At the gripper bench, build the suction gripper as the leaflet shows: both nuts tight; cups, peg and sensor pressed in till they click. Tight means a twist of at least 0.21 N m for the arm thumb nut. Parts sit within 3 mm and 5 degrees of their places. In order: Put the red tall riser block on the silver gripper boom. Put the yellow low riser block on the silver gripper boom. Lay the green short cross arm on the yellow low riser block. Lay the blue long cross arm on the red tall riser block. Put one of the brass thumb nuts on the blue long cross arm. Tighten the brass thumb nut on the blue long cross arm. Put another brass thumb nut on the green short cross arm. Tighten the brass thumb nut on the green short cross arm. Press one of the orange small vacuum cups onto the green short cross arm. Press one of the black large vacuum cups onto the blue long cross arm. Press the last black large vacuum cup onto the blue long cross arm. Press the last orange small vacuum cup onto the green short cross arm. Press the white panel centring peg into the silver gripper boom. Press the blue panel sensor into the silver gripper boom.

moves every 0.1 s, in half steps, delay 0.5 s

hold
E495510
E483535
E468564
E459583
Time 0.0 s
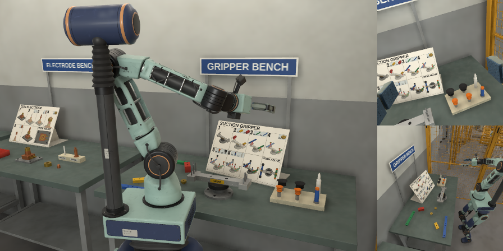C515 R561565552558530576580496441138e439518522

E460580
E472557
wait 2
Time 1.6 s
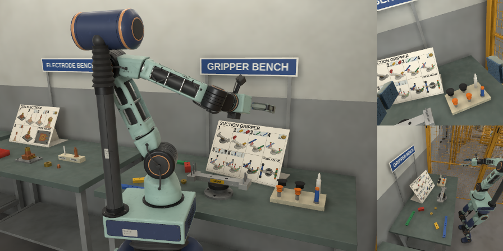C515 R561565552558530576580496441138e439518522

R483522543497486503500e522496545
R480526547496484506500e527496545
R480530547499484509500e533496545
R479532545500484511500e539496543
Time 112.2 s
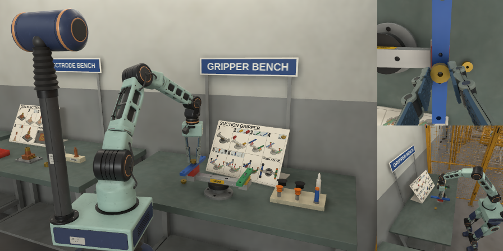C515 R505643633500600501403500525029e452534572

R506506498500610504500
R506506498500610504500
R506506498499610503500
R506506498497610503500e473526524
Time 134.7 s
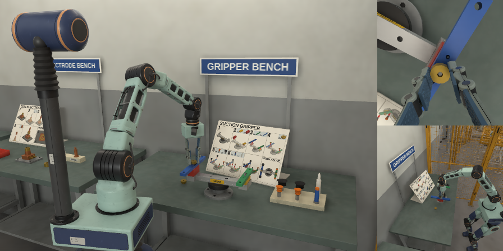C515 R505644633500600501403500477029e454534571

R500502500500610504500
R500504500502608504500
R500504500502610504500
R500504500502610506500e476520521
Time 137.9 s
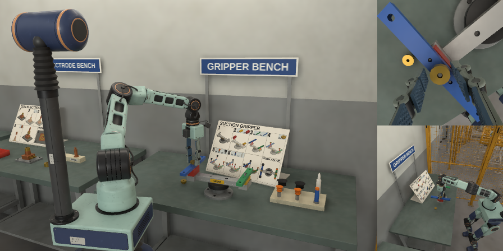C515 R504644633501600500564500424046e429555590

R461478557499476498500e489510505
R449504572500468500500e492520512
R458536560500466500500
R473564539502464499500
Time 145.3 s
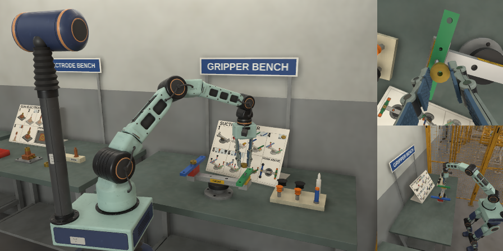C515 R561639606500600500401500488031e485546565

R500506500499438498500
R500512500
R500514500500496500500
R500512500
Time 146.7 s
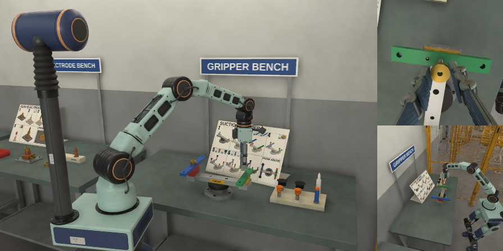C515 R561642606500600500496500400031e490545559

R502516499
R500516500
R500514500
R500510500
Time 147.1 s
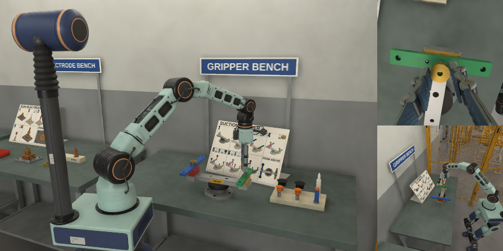C515 R562643605500600500496500400031e491546559

hold
hold
R500502500501546502500e488502513
R500502500501594502500
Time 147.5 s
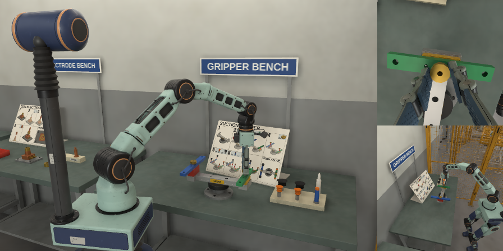C515 R563647605500600500496500400031e492547560

R502502499501608502500
R501502497502608504500
R501502497502610504500
R501502497500610504500
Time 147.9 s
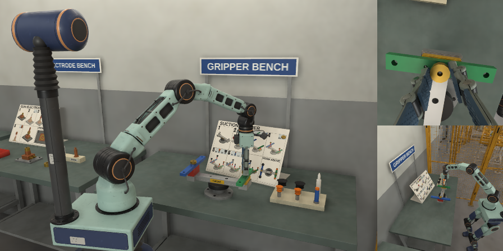C515 R563648605500600500496500400031e492548560

R501502497498610505500
R501502497500608504500e487516527
R501502497500608504500
R501502497500610504500
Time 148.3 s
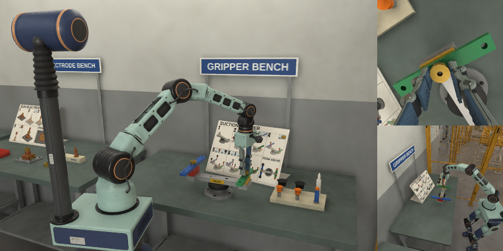C515 R563648605500600501428501430031e489548564

R501502497500610504500
R503502497500610504500
R503502497500610504500
R502504495502610504500e489516522
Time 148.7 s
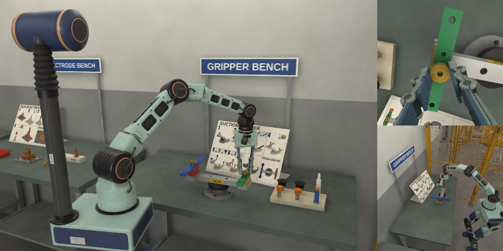C515 R563648605500600501400500496031e486550569

R502504495502608504500
R502504495500610504500
R502504495500610504500
R502504495499610503500
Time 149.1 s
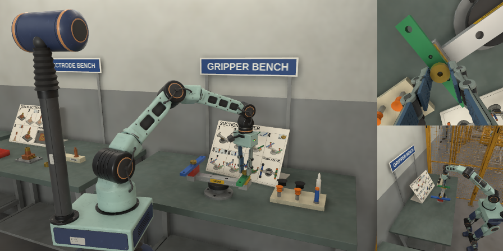C515 R562648605500600500438500578031e483553573

R502504495499612503500e489520520
R502504495499608503500
R503504497500608504500
R505504496500610504500
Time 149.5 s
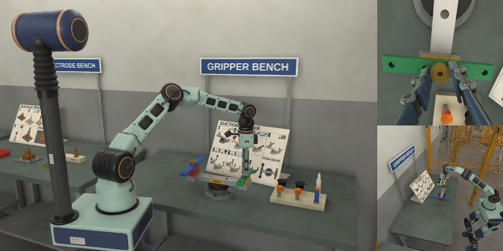C515 R562648605500600500517500599031e481556577

R504502494499608503500e494522517
R504502494499610503500
R504502494499610503500
R504502494500604504500
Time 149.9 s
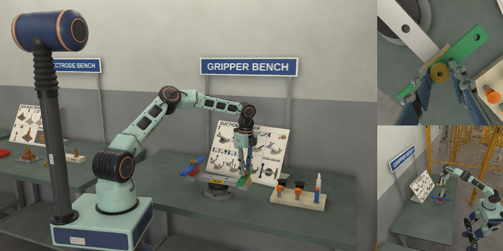C515 R562648605500600501584500554030e479560580

R504502494499564503500
hold
R504502494500504500500
hold
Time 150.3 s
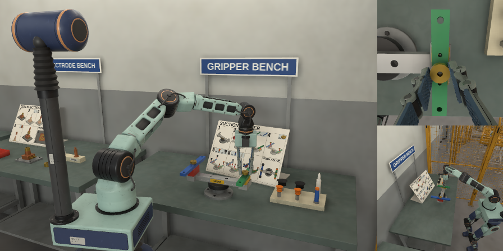C515 R562648605500600501599500485030e477563584

R506502493500500500510
R506502493500498500508
R504502494500488500500
R500502500499450498500e502498499
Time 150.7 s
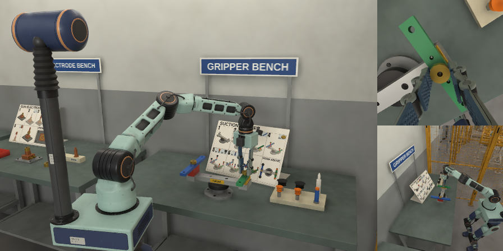C515 R562648605500600501573500431030e477565585

R500500500498412496500
R500500500498394496500
R500500500499392498500
R500500500499392498500e506488489
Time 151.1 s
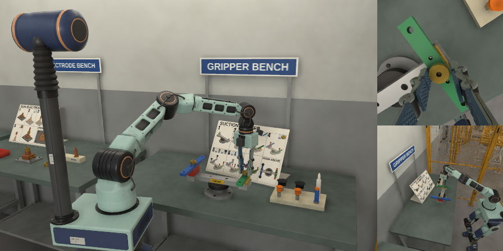C515 R562648605500600501572500431034e477565585

R498500501498390496500
R498498501500390496500
R500498500501392497500
R500500500499392498500
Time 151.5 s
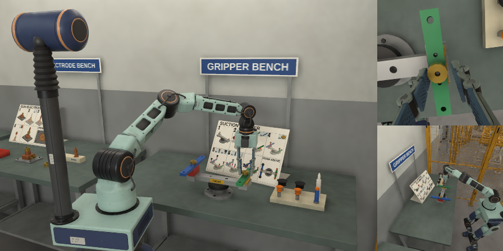C515 R563648605500600500596500470038e478563583

R499500503498390496500e508488488
R498500501498390496500
R498498501501392497500
R502498499501392497500
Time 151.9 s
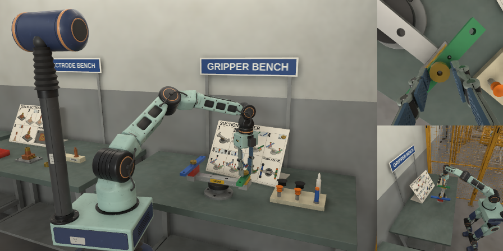C515 R563648605500600500580500560038e479559580

R500500500498392496500
R498500501498390496500e508492488
R499500503498392496500
R500498500500392496500
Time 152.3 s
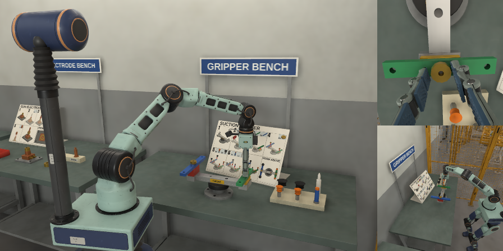C515 R562648605500600500509500600038e481556577

R500498500501392497500
R500500500499390498500
R500500500498392496500
R498500501498392496500
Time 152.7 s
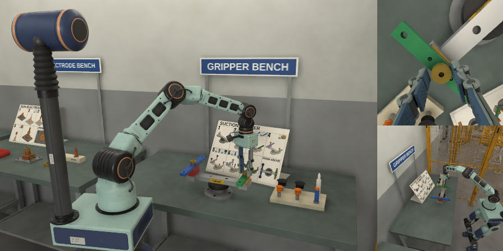C515 R563648605500600500433500574038e484553573

R500498500500392496500e509492485
R501498502501390497500
R498500501499390498500
R500500500498394496500
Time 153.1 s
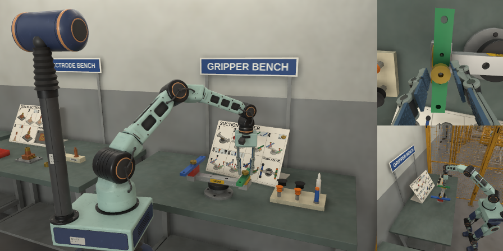C515 R563648605500600500400500500038e487551568

R500498500500400496482
R500500500501436497500
R500500500500484500500
R500500500499542503500
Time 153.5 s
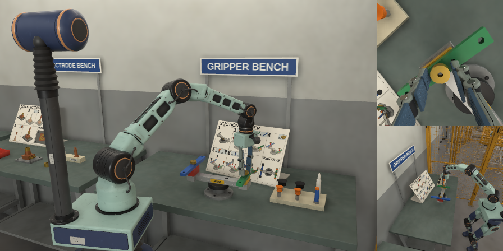C515 R563648605500600500433500426038e489549564

R500502500501588502500
R499502498501608502500e482504525
R500502500500608504500
R500502500500610504500
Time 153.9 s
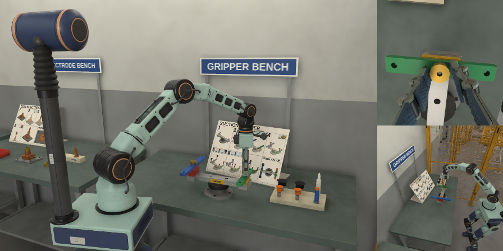C515 R563648605500600500491500400035e492548560

R500502500500610504500
R500502500500610504500
R500502500500608504500e486512523
R500502500500608504500
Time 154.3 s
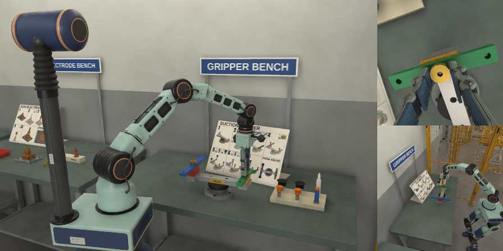C515 R563648605500600500444501417031e490548563

R500502500500612504500
R500502500502610504500
R500502500502608504500
R500502500502610506500e489518522
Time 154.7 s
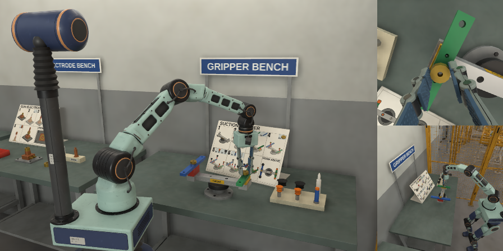C515 R563648605500600500401500486031e487550568

R500502500502610506500
R500502500502610504500
R500504500502608504500
R499504498502608504500
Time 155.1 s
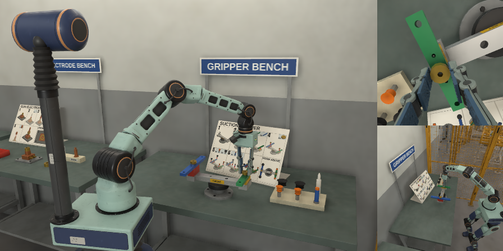C515 R562648605501600500423501564031e484552572

R499504498502610504500e490518517
R499504498502610504500
R499504498502608504500
R499504498500608504500
